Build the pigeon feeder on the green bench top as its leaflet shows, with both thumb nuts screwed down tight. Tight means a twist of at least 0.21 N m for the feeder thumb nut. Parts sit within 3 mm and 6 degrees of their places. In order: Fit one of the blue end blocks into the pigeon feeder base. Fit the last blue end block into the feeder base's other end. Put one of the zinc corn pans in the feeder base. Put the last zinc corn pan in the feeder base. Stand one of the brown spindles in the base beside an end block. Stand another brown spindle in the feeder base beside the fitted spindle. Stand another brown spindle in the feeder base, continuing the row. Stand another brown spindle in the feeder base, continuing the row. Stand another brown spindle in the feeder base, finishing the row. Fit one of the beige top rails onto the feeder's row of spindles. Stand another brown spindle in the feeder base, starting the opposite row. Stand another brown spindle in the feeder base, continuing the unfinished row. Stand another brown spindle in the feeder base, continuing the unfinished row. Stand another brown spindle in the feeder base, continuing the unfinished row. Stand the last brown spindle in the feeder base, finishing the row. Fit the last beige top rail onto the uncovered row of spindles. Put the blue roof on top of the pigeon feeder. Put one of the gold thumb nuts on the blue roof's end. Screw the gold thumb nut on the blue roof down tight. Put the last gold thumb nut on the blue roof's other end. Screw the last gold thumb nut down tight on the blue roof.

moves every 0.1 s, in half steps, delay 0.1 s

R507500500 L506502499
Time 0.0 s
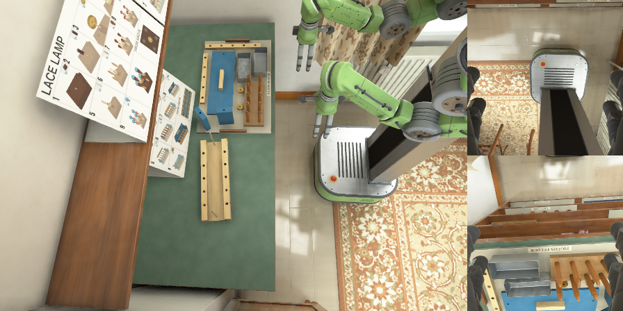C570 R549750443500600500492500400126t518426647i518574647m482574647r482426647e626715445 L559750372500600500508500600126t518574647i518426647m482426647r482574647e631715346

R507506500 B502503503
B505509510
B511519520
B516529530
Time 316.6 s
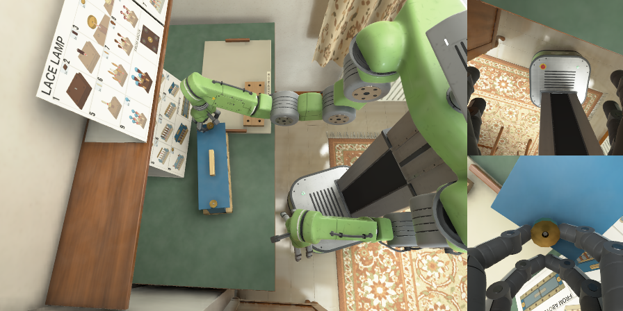C570 R454766379499600500414499449021t518482646i518519646m482505647r482495646e532729372 L531760270499600500473500596126t518574647i518426647m482426647r482574647e608726271

R526498504500612500500
R526498500500612500500
R524498496498608499500
R521498496498588499500
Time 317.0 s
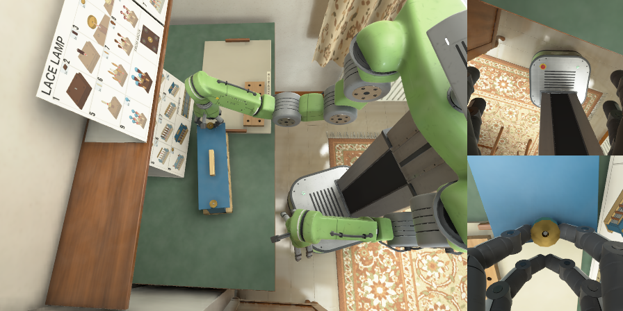C570 R457767379499600500403499525021t518482646i518519646m482505647r482495646e534733372 L531760270499600500473500596126t518574647i518426647m482426647r482574647e608727271

R518498494498564499500t500512496i499484494m500482491r500518491
R512498496498536499500t500504498i500495498m500494497r500506497
Rt499500500i500501500m500501500r500499500
Rt500499500i500502500m500501500r500499500
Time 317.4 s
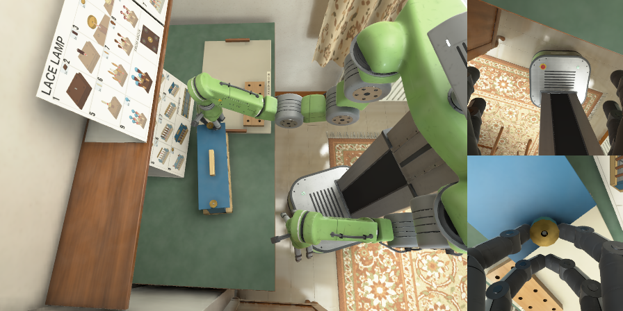C570 R459767379499600501419498559022t519481646i518519646m482505647r482494647e535733371 L531761269499600500473500596126t518574647i518426647m482426647r482574647e608727271

R509498496i500503500m500501500r500499500
Rt500499499i500503500m500502499r500498499
Rt500496499i500506500m500506499r500493499
Rt500490500i500508500m500516500r500484500
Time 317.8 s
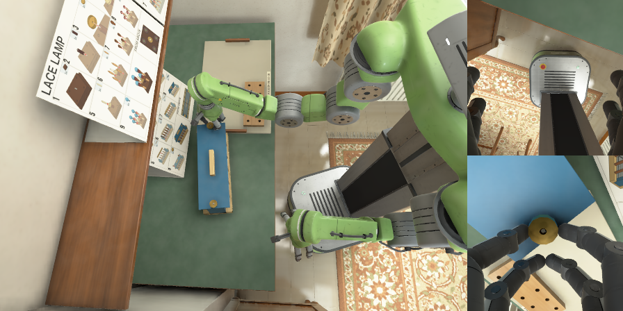C570 R459767379499600501420499559028t518478646i518522646m482508647r482492646e535733371 L531760270499600500473500596126t518574647i518426647m482426647r482574647e608727271

Ri500506500m500517500r500483500
Rt500496500i500502500
R508498495497498501500t500502500i500498500r500494500
R507496497497480501500t500504500i500498500
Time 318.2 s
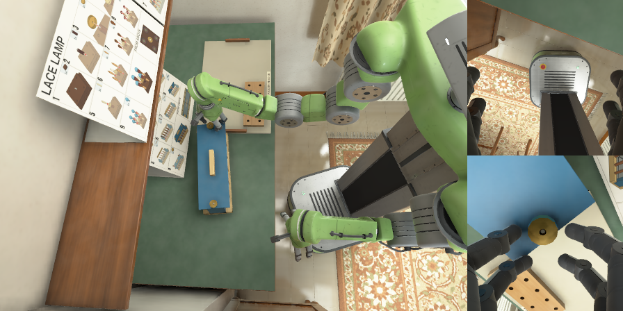C570 R459767379499600501420499559043t518469646i518528646m482523646r482476646e535732371 L531760270499600500473500596126t518574647i518426647m482426647r482574647e608727271

R503492499498454499500t500504500
R495492504500420500500
R491496506502394501500
R489496503502382501500
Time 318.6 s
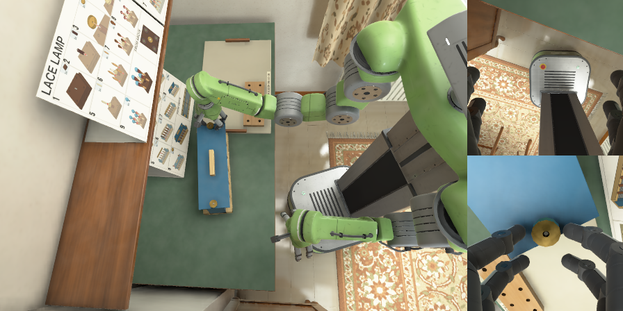C570 R458766379499600499405500532036t518474646i518526646m482526646r482474646e534731372 L531760270499600500473500596126t518574647i518426647m482426647r482574647e608727271

R489498498502378501500
R490498494502378501500
R494500491500378500500
R496498488500378500500
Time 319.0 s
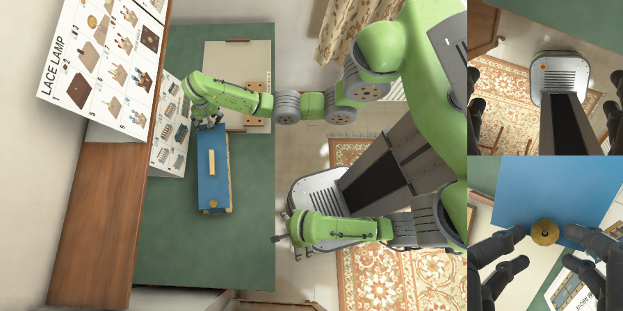C570 R454766379499600500413499450036t518474646i518526646m482526646r482474646e532727372 L531760270499600500473500596126t518574647i518426647m482426647r482574647e608727271

R498498485502378501500
R502500482502378501500
R504500482502380501500
R509500482500380500500
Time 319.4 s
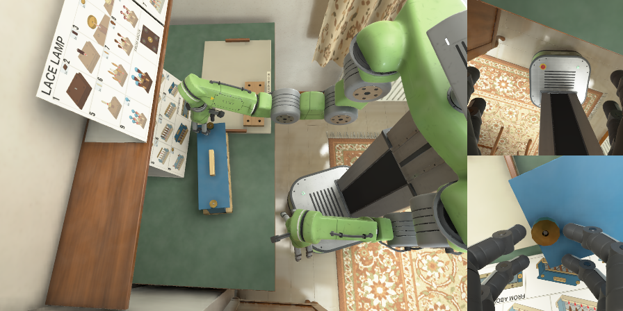C570 R452766376500600500482500402036t518474646i518526646m482526646r482474646e531723370 L531760270499600500473500596126t518574647i518426647m482426647r482574647e608727271

R513500482500378500500
R517500484500378500500
R520500487501378503500
R522502490501380503500
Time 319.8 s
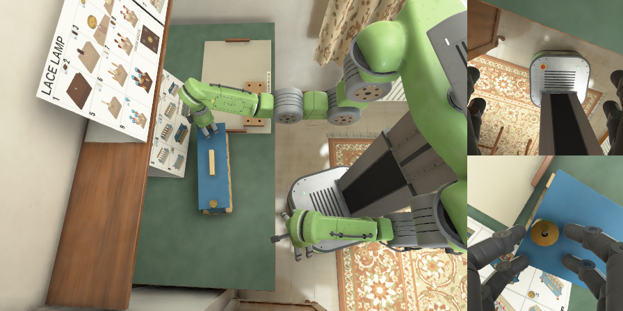C570 R453765372500600500571500429036t518474646i518526646m482526646r482474646e534719369 L531760270499600500473500596126t518574647i518426647m482426647r482574647e608727271

R524502491500380500500
R524502496501378498500
R525502501500378500500
R525502506502378501500
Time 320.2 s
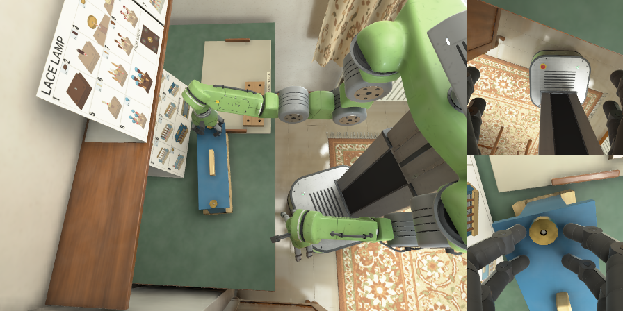C570 R456765370500600500600500496036t518474646i518526646m482526646r482474646e537716368 L531760270499600500473500596126t518574647i518426647m482426647r482574647e608726271

R524504507502382501500
R519506507500404500500
R515508507500432500500
R510506506500462500500
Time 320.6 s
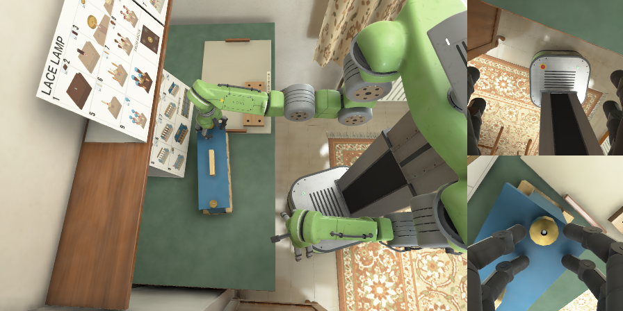C570 R459766372500600500572500569036t518474646i518526646m482526646r482474646e541713368 L531760270499600500473500596126t518574647i518426647m482426647r482574647e608727271

hold
hold
hold
hold
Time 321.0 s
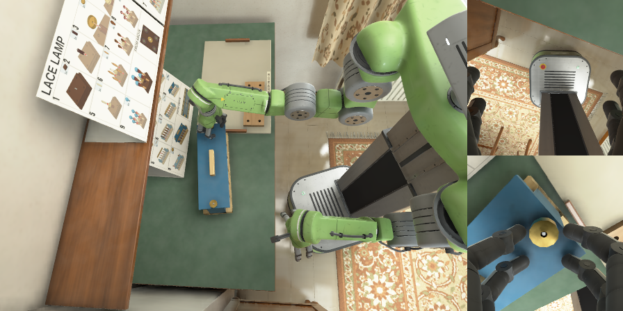C570 R460766372500600500560500580036t518474646i518526646m482526646r482474646e542713368 L531760270499600500473500596126t518574647i518426647m482426647r482574647e608727271

hold
R508502498
hold
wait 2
R506502501500492500500
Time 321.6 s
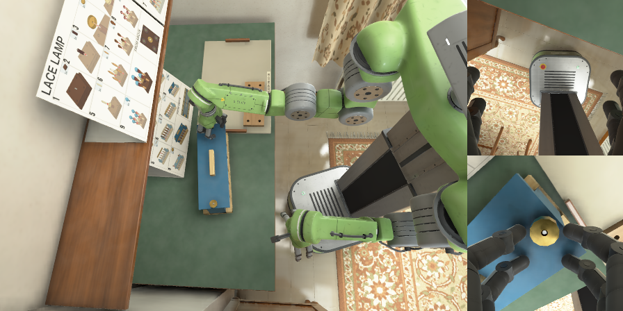C570 R460766372500600500560500580036t518474646i518526646m482526646r482474646e542713368 L531760270499600500473500596126t518574647i518426647m482426647r482574647e608727271

R506502501500486500500t500502500i500498500m500498500r500502500
Rt500504500i500496500m500496500r500504500
R507502500500496500500i500496500m500496500r500504500
Rt500504500i500496500m500496500r500504500
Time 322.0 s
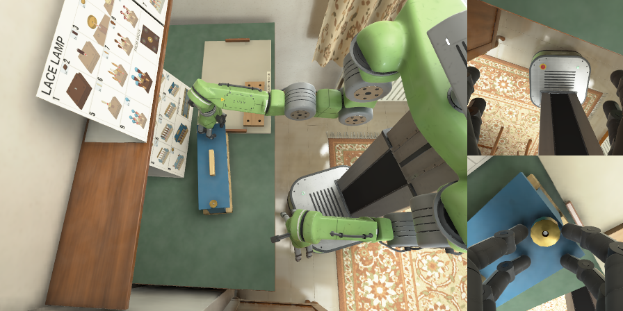C570 R460767372500600500555500584031t518477646i518524646m482523646r482477646e542713368 L531760270499600500473500596126t518574647i518426647m482426647r482574647e608727271

Rt500504500i500496500m500496500r500504500
Ri500496500m500496500r500504500
Rt500504500i500501500m500496500r500504500
Rt500499500i500501500m500496500r500504500
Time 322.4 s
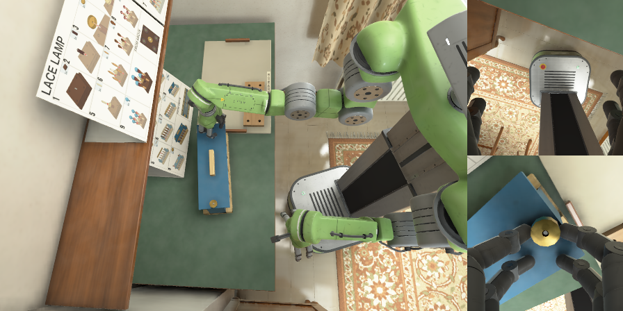C570 R460767372500600500555500584025t518481646i518521647m482518646r482482646e542712368 L531760270499600500473500596126t518574647i518426647m482426647r482574647e608727271

Rm500496500r500504500
Rm500496500r500504500
Rm500496500r500504500
Rm500496500r500504500
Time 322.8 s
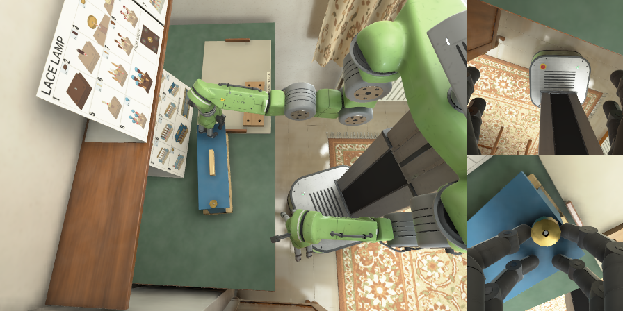C570 R460767372500600500555500584027t518479646i518522647m482514646r482486646e542712368 L531760270499600500473500596126t518574647i518426647m482426647r482574647e608727271

Rm500496500r500504500
Rm500496500r500504500
Rm500495500r500505500
Rm500495500r500505500
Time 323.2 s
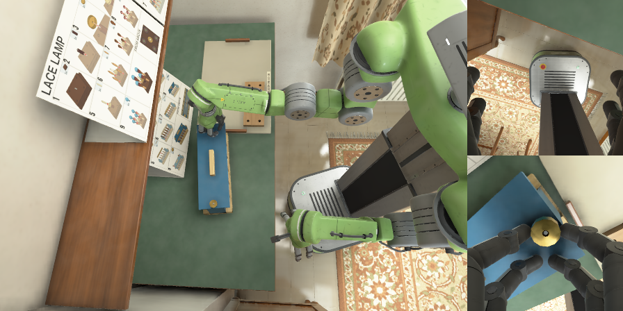C570 R460767372500600500555500584027t518479646i518522647m482510646r482490646e542712368 L531760270499600500473500596126t518574647i518426647m482426647r482574647e608727271

Rt500499500m500495500r500505500
Rt500503499i500494498m500496498r500504498
Rt500510497i500485495m500487493r500513493
Rt500504501i500500501m500497500r500503500
Rt500501500i500496499m500495498r500505498
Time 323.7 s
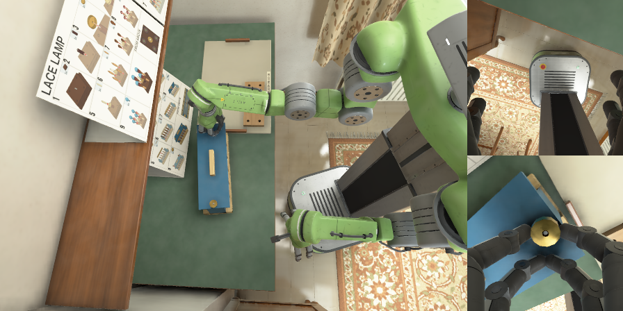C570 R460767372500600500555500584023t518481646i518520646m482506646r482494646e542713368 L531760270499600500473500596126t518574647i518426647m482426647r482574647e608727271

Rt500507498i500487496m500487494r500513494
Rt500513494i500477491m500478488r500522488
Rt500514494i500477490m500478487r500522487
R507502500500502500500t500515494i500477490m500477487r500523487
R506502499500518500500
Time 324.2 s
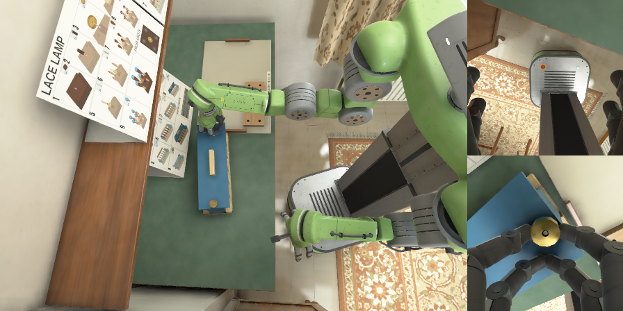C570 R460767372500600500555500584021t518482646i518519646m482505646r482495646e542713368 L531760270499600500473500596126t518574647i518426647m482426647r482574647e608727271

R503502495500540500500i500477491
R500502493502570501500
R495500492500592500500
R493500493500602500500
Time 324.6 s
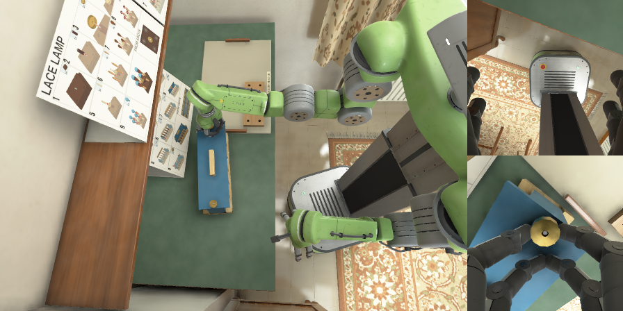C570 R459767371500600500580500560021t518482646i518519646m482505646r482495646e541714368 L531760270499600500473500596126t518574647i518426647m482426647r482574647e608727271

R491500495500604500500
R492502498500604500500
R492500502499604502500
R492500505500604500500
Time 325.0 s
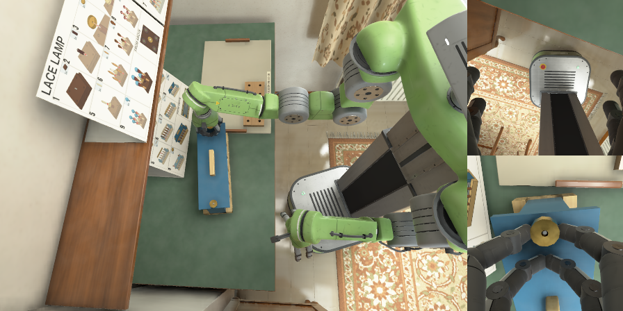C570 R455767370500600500598500482021t518482646i518519646m482505646r482495646e536718368 L531760270499600500473500596126t518574647i518426647m482426647r482574647e608727271

R494500506500606500500
R496500510500606500500
R497500512500604500500
R501500514500604500500
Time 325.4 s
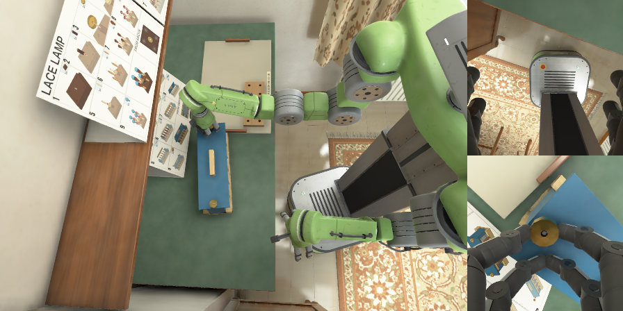C570 R453767372500600500567500426021t518481646i518518646m482505646r482495646e533721369 L531760270499600500473500596126t518574647i518426647m482426647r482574647e608727271

R503500514500604500500
R507500516500604500500
R509500515500604500500
R512500515500606500500
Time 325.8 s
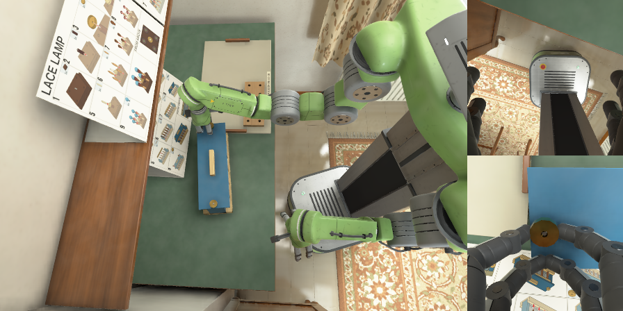C570 R452767375499600500491500400021t518481646i518518646m482505646r482495646e531725370 L531760270499600500473500596126t518574647i518426647m482426647r482574647e608727271

R515500514498604499500
R518498513498604499500
R520498510498604499500e474506500
R524498507500604500500e479502499
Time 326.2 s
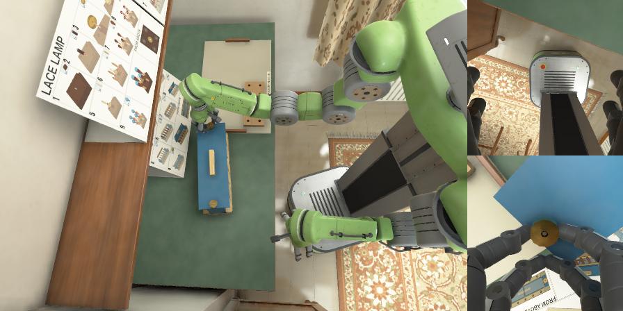C570 R453767378500600500432500426021t518481646i518518646m482505646r482495646e531728371 L531760270499600500473500596126t518574647i518426647m482426647r482574647e608727271

R525498506500604500500
R524500503500604500500
R523500500498604499500
R524498496498604499500
